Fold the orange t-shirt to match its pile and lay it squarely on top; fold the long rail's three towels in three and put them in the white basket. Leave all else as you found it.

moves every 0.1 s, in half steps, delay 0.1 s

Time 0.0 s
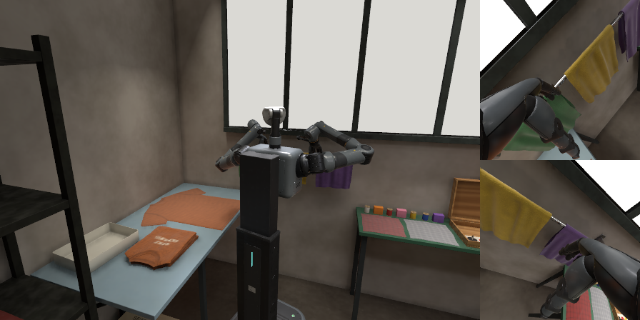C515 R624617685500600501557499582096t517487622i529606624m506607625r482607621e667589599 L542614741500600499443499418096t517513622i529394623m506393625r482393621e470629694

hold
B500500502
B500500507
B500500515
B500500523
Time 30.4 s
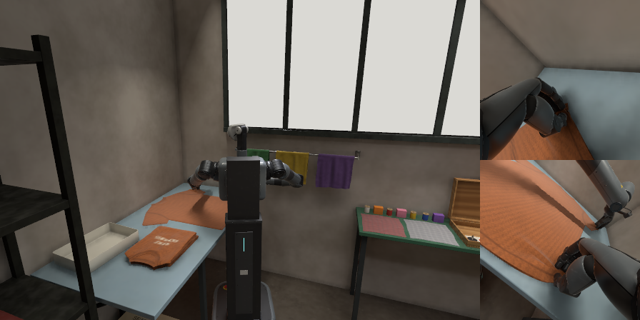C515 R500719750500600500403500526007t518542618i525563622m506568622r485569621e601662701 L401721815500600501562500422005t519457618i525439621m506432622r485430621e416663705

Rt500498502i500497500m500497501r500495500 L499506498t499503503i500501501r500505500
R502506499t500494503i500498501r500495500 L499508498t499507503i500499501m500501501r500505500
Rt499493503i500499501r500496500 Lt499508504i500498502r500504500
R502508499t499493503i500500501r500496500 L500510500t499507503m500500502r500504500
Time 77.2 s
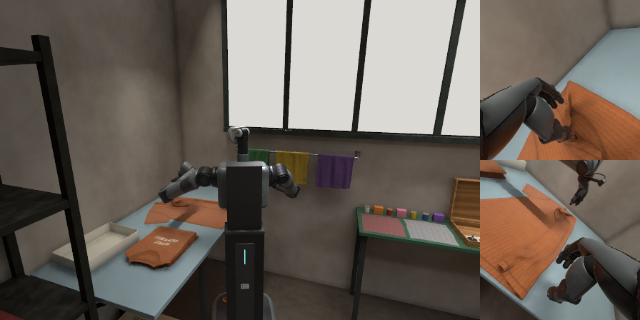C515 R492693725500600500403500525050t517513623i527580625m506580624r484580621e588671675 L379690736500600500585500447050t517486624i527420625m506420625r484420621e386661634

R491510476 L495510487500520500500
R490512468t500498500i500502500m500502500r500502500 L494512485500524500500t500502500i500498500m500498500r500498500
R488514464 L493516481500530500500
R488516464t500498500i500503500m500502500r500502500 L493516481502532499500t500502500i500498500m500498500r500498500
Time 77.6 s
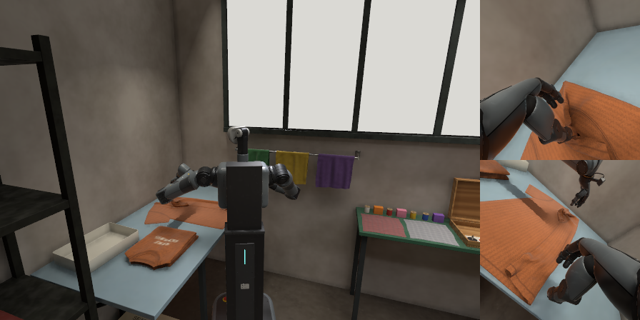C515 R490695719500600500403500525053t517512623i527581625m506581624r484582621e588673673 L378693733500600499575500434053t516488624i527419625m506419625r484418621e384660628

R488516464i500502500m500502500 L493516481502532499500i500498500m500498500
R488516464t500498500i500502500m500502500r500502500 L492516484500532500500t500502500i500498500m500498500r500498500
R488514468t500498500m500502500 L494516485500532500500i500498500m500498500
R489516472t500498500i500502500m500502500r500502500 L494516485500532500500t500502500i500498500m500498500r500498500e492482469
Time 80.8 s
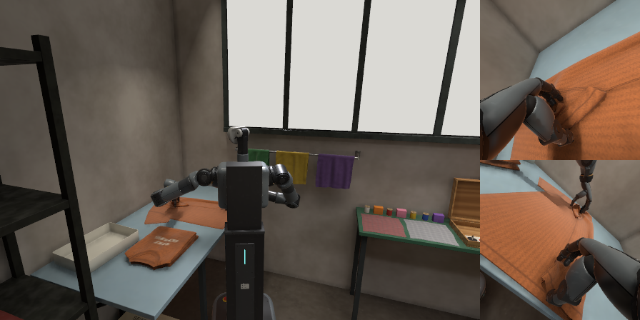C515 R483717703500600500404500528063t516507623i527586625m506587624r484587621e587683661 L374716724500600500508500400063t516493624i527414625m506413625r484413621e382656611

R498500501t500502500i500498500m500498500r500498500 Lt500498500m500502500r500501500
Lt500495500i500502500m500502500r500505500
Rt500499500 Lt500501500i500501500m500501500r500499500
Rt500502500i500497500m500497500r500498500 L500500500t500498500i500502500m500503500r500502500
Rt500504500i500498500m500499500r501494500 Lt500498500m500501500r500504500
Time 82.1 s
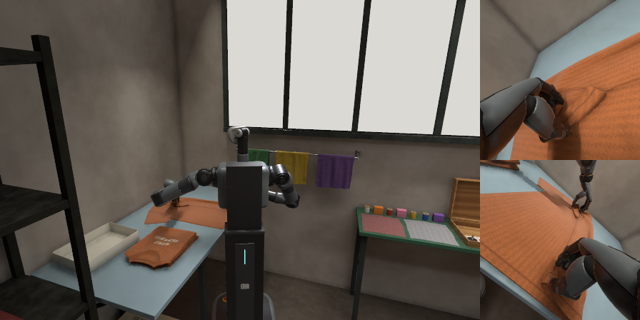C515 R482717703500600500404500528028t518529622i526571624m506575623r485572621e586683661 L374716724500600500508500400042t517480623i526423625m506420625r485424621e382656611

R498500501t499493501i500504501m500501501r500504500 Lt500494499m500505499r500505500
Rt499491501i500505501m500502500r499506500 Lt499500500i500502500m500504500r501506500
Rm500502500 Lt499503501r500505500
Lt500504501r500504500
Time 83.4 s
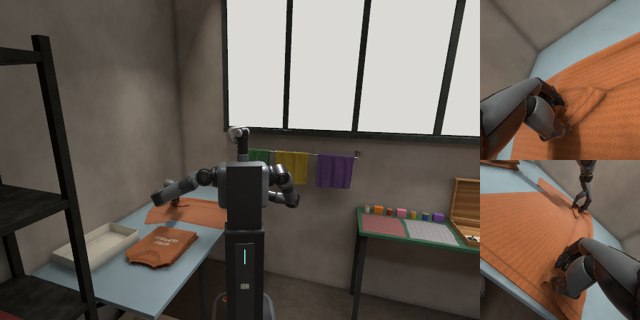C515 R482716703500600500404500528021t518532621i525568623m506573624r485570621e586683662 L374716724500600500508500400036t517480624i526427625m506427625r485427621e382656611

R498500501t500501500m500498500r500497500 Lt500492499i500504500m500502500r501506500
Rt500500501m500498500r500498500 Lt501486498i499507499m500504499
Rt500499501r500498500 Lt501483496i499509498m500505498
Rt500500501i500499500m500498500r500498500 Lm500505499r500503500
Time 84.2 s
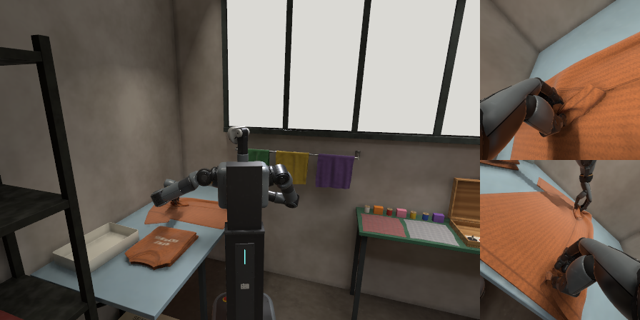C515 R482716703500600500404500528015t517534622i525564624m506568624r486564621e586683662 L374716724500600500508500400009t518461620i525438623m506434623r486435621e382656611

R500500500t501507498 Lt500496500i500503500m500503500r500503500
Rt501504499i500496500m500497500 Lt500496499i500504499m500503499r500503500
R498500501t501504499i500497500r500499500 Lt500495499i500504499m500504499r500503500
Ri500496500m500497500r500498500 Li500504499r500503500
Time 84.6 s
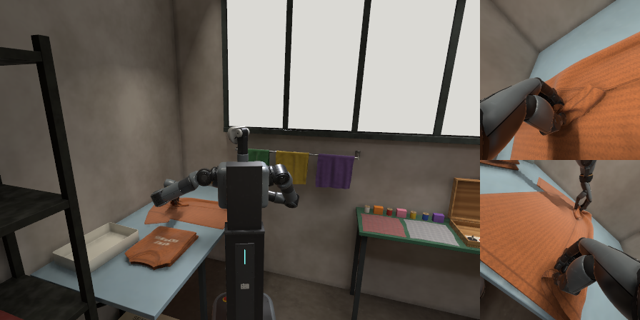C515 R481716703500600500404500528004t518541620i525560623m506564623r486562621e585683662 L374716724500600500508500400004t518459620i525440623m506436623r486438621e382656611

Rt500504499i500496499 Li500504499
R500500500t500505499m500497500r500498500 Lt501495498i500505499m500503500r500502500
R498500501i500496499r500498500
Rt501506499i500495499m500497500r500498500 Lt501494498
Rt501506498r500498500 Li500505499m500503499r500502500
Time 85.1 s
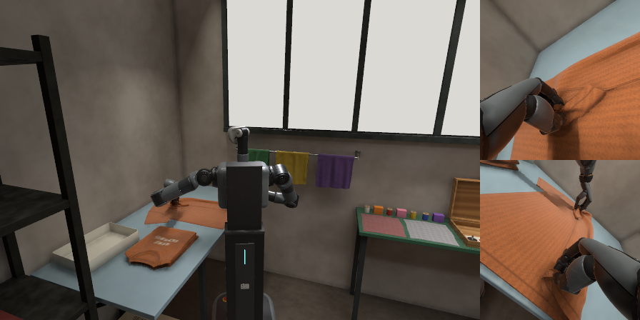C515 R481716703500600500404500528001t518542621i525559623m506561624r486559621e585683662 L374716724500600500508500400003t517459621i525440623m506438624r486441621e382656611

R500500500t501506498i499493498m500497499r500498500 Lm500503499
Rt501507498m500497499r500498500 Lt501493498i500506498
Rr500498500 Lm500503499
hold
Rt501508497i499492497 Lm500504499
Rm500497499r500499500
R500500500 Lr500501500
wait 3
R500494500 L501492502
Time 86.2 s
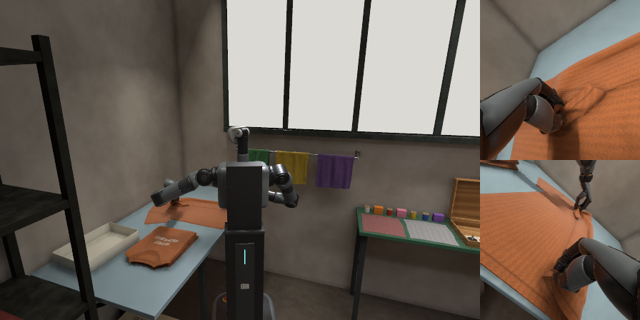C515 R481716704500600500404500528000t518543621i525559624m506559624r487555621e585683662 L374716724500600500508500400002t517459621i525441624m506440624r487443621e382656611

R501488502 L501482504
R503484503 L501472508
R504480505i499492498 L503466514500498500500t501492497
R505478507 L506464517
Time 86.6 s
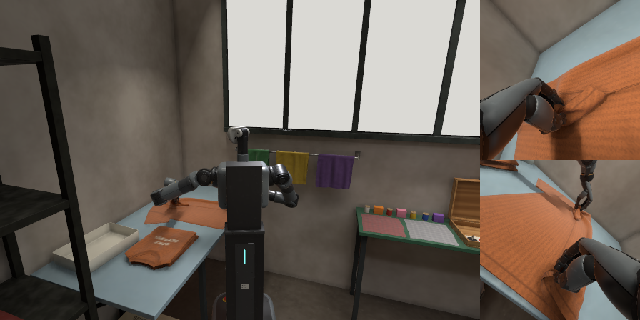C515 R481714704500600500404500528000t518543621i525559624m506558623r487555621e585682663 L374713725500600500508500400002t517459621i525441624m506440624r487443621e381655612

R505476509 L508462521500498500500
R504476511498500501500i499491497r500499500 L507460525
R505478513494500502500t501509497 L508460527500498500500
R508480514494500502500 L509464529500496500500
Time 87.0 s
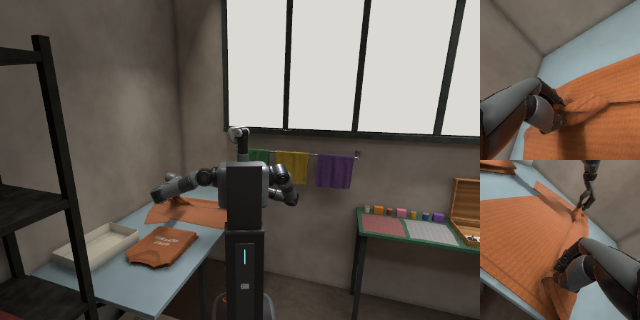C515 R482709706500600500404500528000t517543621i525559625m506557623r487555621e585680665 L376704730500600500510500400002t517459621i525440624m506440624r487443621e380653616

R509482518496500501500m500498500 L510466531
R510482520496500501500 L510466532500498500500
R510482520496500501500 L512468532500498500500
R508484521496500501500r500499500 L513470534502498499500
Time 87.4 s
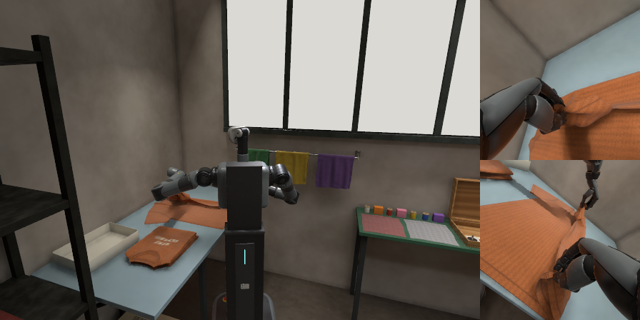C515 R484705709499600496404500528000t517543622i525559625m506557623r487554621e586678668 L378697736500600500512500401002t517459621i525440624m506440624r487443621e380652622

R508486521496502501500 L511472534502498499500
R510486522496502501500 L511472534500496500500
R511488524496500501500 L512472536
R511488524496500501500 L512474538500498500500
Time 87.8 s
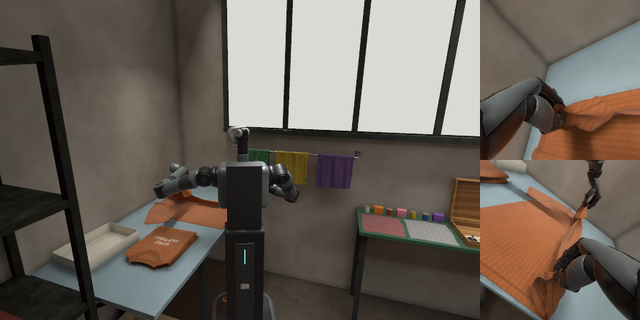C515 R486702714497600493404499529000t517543622i525559625m506557623r487553621e586676670 L381691744500600500514500401002t517459621i525440624m506440624r487443621e381651630

R511488524496500501500 L513476540501496502500
R509490524496500501500 L512478538
R509490524494500502500 L512476538502496499500
R510490526494502502500 L512478538502496499500
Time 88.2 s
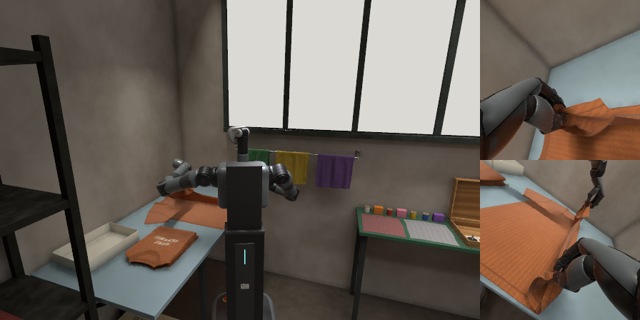C515 R488699720496599490404499529000t517543622i525559625m506557623r487553621e586674673 L384685754500600500516500401002t517459621i525440624m506440624r487443621e383651642

R512492525496502501500 L512480538500496500500
R513494527496502501500 L512482543500496500500
R513494527496500501500m500498499 L512484543
R511496530496500500500 L514488542501496502500
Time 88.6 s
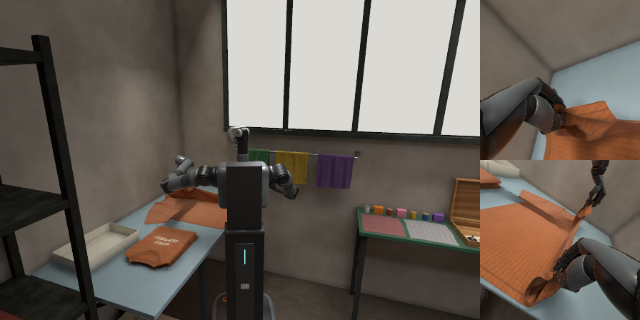C515 R490697725495599487405499530000t517543622i525559625m506557624r487553621e586672674 L386681762500600500519500402002t517459621i525440624m506440624r487443621e386651649

R511496530496502500500 L514492542
R511500530 L515496544502496499500
R511502530500504500500 L515498544502494499500
R510504531500506500500 L515502544
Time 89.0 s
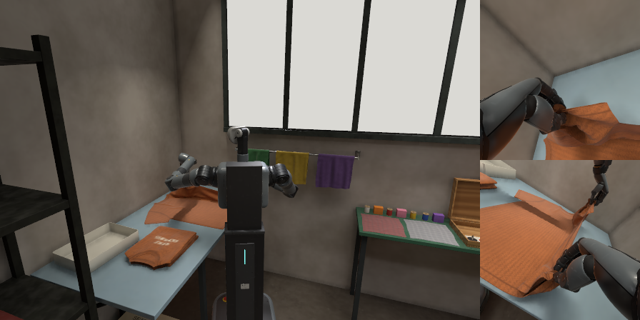C515 R493697731495599484405500531000t517543622i525559625m506557623r487553621e585670677 L389679771500600500522500402002t517459621i525440624m506440624r487443621e391650659

R512508532 L515506544501496502500
R511510530500504500500 L514508542500494500500
R511512530500504500500 L514510542
R511512528500504500500 L512512538503496501500
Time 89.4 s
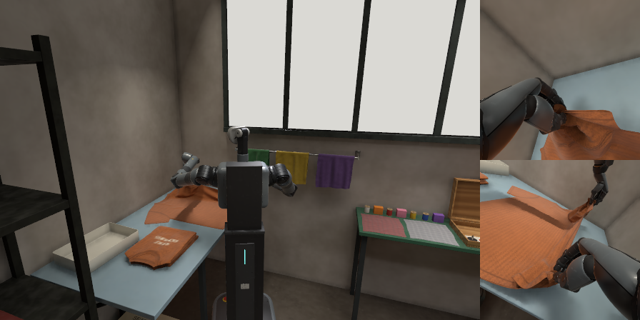C515 R495698738494598484406500534000t517543622i525559625m506557623r487553621e584669678 L392681781500600500525500403002t517459621i525440624m506440624r487443621e398649669

R509512524501504497500 L510512532
R507510519 L507512525501498502500
R505508513500502500500 L506508517500498500500
L505504509
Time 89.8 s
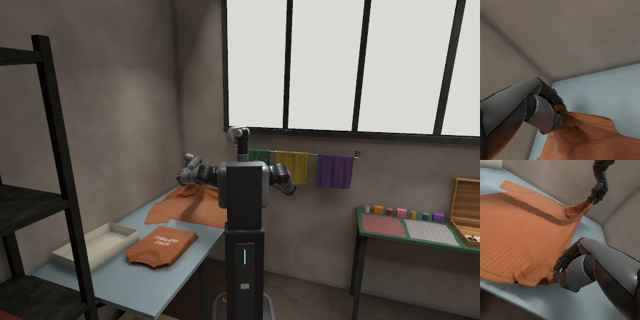C515 R497701744495599484407501536000t517543622i525559625m506556623r487553621e582668680 L395683789500600500527500404002t517459621i525441624m506440624r487443621e405648676

hold
hold
R500500500
hold
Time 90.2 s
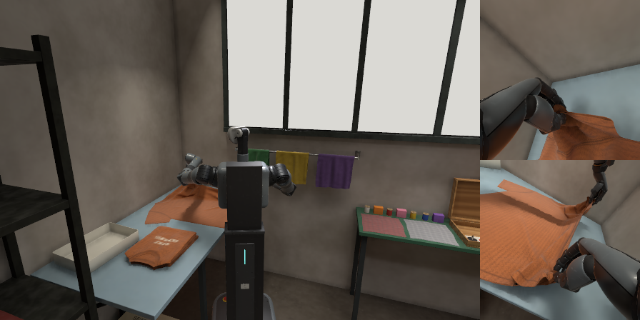C515 R498702745494598484407500537000t517543622i525559625m506556623r487553621e582668680 L395684790500600500528500404002t517459621i525441624m506440624r487443621e406648677

hold
hold
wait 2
R499500496502500499500 L497500493502500499500
R497500493504498499500 L494500483504502499500
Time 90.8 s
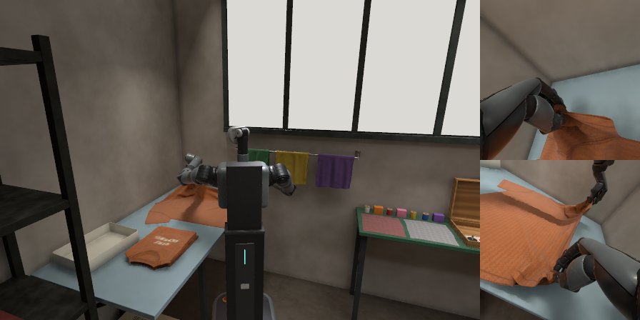C515 R498702745494599484407500537000t517543622i525559625m506556623r487553621e582668680 L395684789500600501528501404002t517459621i525441624m506440624r487443621e406648677

R496498489506498498500 L490500474507502497500
R494496485506498498500 L490498468509502496500e461516455
R495498481506498498500 L488498462509504496500e458514447
R494500479508498499500 L486500458511506496500
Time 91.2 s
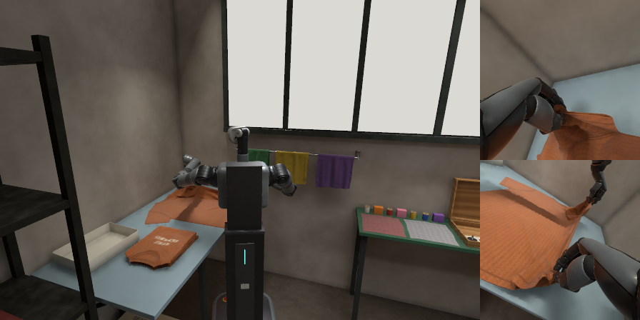C515 R497701742496599488407501536000t517543622i525559625m506556623r487553621e583669679 L393684784502600507526506404002t517459621i525441624m506440624r487443621e400651669

R493500481508498499500 L486500458511506496500
R493500481507496497500 L486500458511504496500
R492500479507496497500 L486502458511504496500
R492500479507498497500 L486504458513504495500
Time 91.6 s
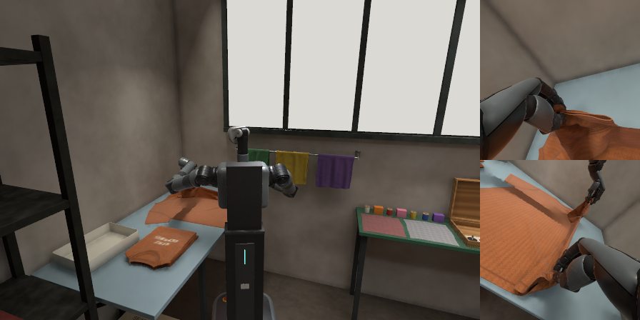C515 R495702738498600494406500533000t517543622i525559625m506556623r487553621e585670677 L390684775505599515523514404002t517459621i525440624m506440624r487443621e391654656

R492504479507498497500 L488508457514504497500
R491506478506498498500 L486512458514504497500
R491506478506498498500 L487518460515504494500
R492508479506498498500 L488520462513504495500
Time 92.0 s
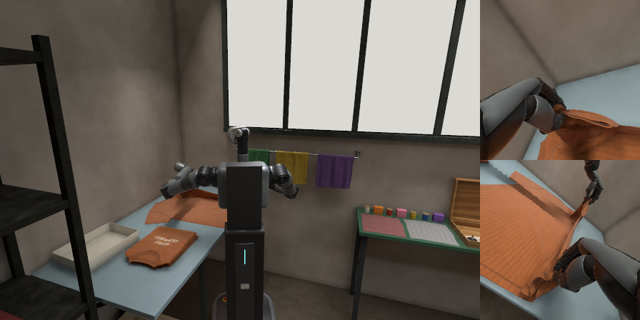C515 R493702734500600499405500532000t517543622i525559625m506556623r487553621e586672675 L387686766509596526521524405002t517459621i525440624m506440624r487443621e386657643

R493508481506498498500 L488522464514504497500
R493508481506498498500 L491522465514504497500
R492510479504498499500 L490526463513504495500
R493510481504498499500 L488526464515504494500
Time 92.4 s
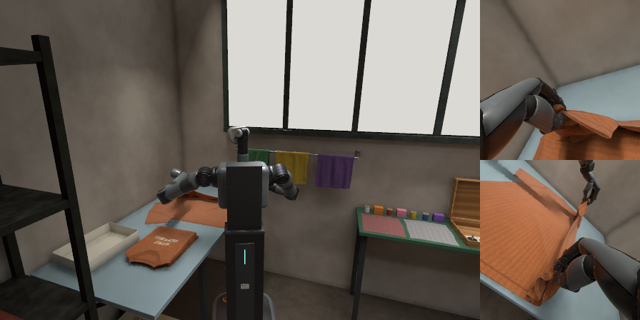C515 R492704729501600503405500531000t517543622i525559625m506556623r487553621e586674673 L385691758512593536519533408002t517459621i525440624m506440624r487443621e385661630

R494510483504498499500 L489526466514504497500
R494512483504498499500 L489528466515504499500
R494512483 L490530468515504499500
R494512483 L490532469514504497500
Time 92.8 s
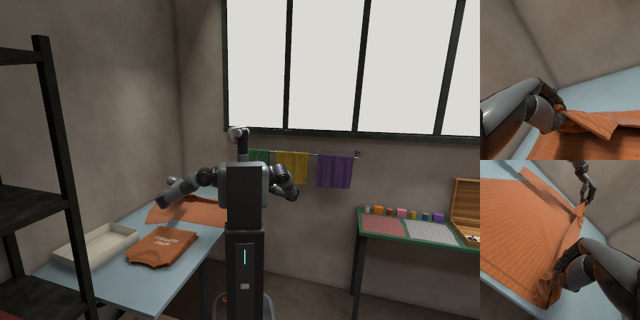C515 R490707726502600506404500529000t517543622i525559625m506556623r487553621e587675671 L382697750516588546517543411002t517458621i525440624m506440624r487443621e385663619

R494514485502498499500 L491532471512504498500
R495514487 L491532471512504498500
R495512487502500499500 L492532473512504498500
R496512489502500499500 L493530477510502498500
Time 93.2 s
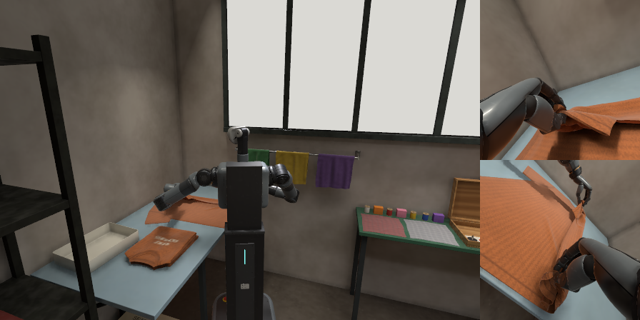C515 R489710723503600507404501529000t517543622i525559625m506556623r487553621e586677669 L380703744519582554515551416002t517458621i525440624m506440624r487443621e386663612

R497512493 L494524483507502497500
R498508494 L498518490506502498500
L498508494
Li499507498
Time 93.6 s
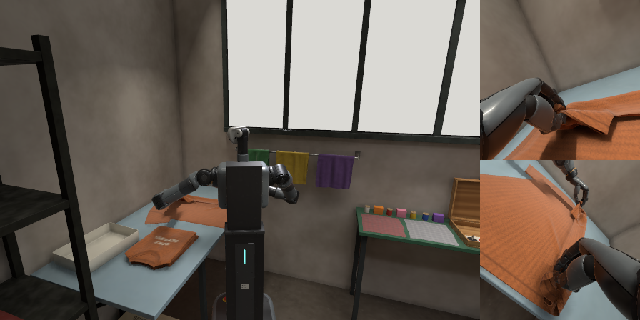C515 R488712721503600508404501529000t517543622i525559625m506556623r487553621e586678668 L379708741521579558515556418002t517458621i525440624m506440624r487443621e384660609

hold
R500500500
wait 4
R502502499 L499504498502500499500
R501506497498500501500 L496510495
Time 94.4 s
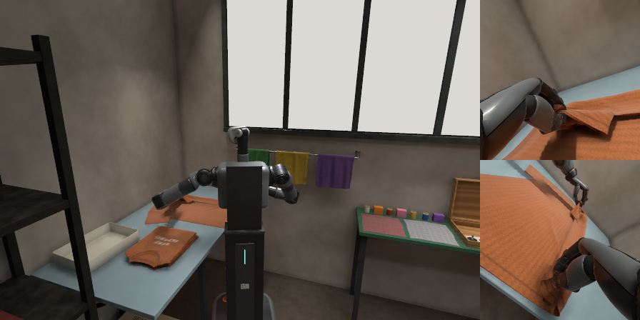C515 R488712721503600508404501529000t517543622i525559625m506556623r487553621e586678668 L379708741521579558515556418002t517458621i525440624m506440624r487443621e384660609

R503508497494500502500 L492516495502500499500
R503510497493500503500 L490518495
R503510497493502503500 L489518494504500499500
R501510497494502502500 L491518493
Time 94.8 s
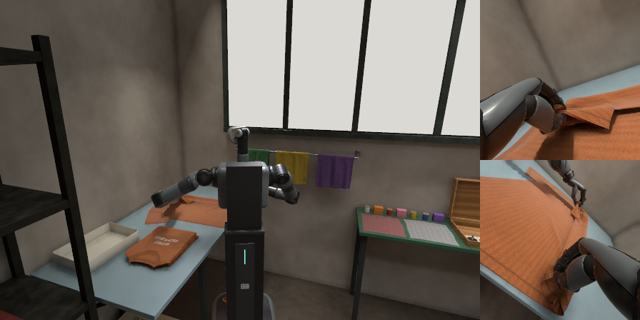C515 R488714720501600503404500529000t517543622i525559625m506556623r487553621e587679667 L377712740521577560515558420002t517458621i525440624m506440624r487443621e383657610

R501508497494500502500 L492514495502500499500
R501506497496500501500 L494510496502500499500
R502504499 L497506497
hold
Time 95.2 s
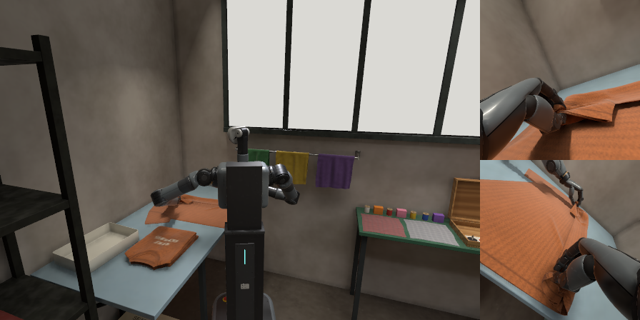C515 R489716720500600501404500530000t517543622i525559625m506556623r487553621e587679667 L376714739522577561515559420002t517458621i525440624m506440624r487443621e382656611

hold
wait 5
R500502500
hold
R502504499
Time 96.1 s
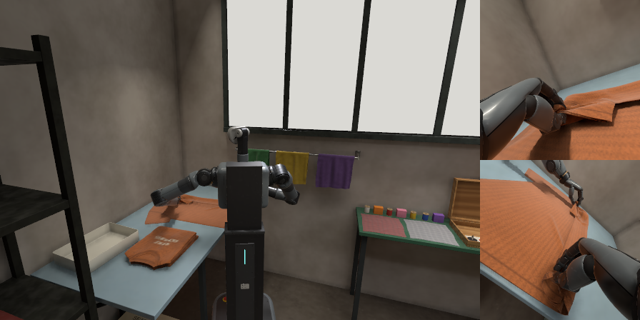C515 R489716720500600501404500530000t517543622i525559625m506556623r487553621e587679667 L376715739522577561515559420002t517458621i525440624m506440624r487443621e382656611

hold
Ri499491497 Lt501493498
R502502499t501505498i499493498m500501500r500502500 L500498500t501497499i500505499m500502499r500499500
R504502499t500496501i500498499m500503501r500505500 Lt500505502i500499500m500499500r500496500
R506500498t500487502i500505500m500508502r499509500 L500498500t499510502i500497500m500497500r499494500
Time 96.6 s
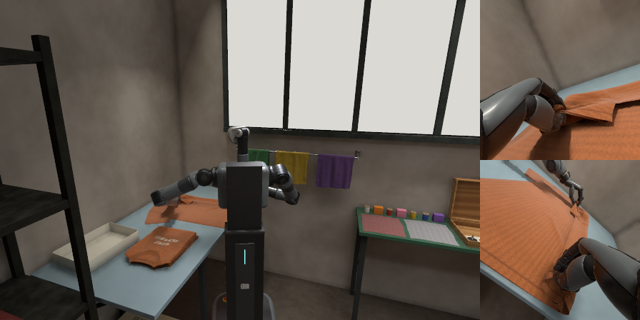C515 R489717720500600501404500530000t517543622i525559625m506557623r487554621e587679666 L375714739522577561515559420002t518459621i525440624m506440624r487443621e382656611

R506500498t500490502i500502500m500504502r499506500 Lt499511502i500496500r499494500
R504500499t500487501i501509500m500509501r499509500 L500496500t499511502i500495501m500496501r499494500
R504500499t500496500i500502500m500504500r500503500 Lt500505501r500497500
R506500498t500493500i501507500m500509500r499507500 Lt500504500i500496500m500496500r500496500
